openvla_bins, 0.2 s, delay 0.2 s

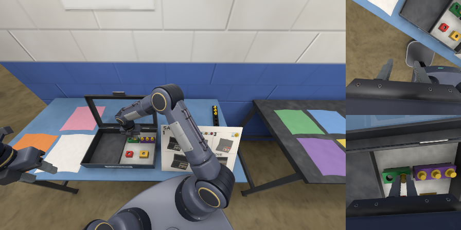R -253 151 767, 0 65 76, 100 2 -1, 12. L -434 197 383, 0 66 75, 91 -32 27, 50. Base. Head -24 49. Camera 750, 0 -66 -75

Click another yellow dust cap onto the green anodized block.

128 130 130 128 128 128 0 128 128 128 128 128 128 115 128 128 128 128 128
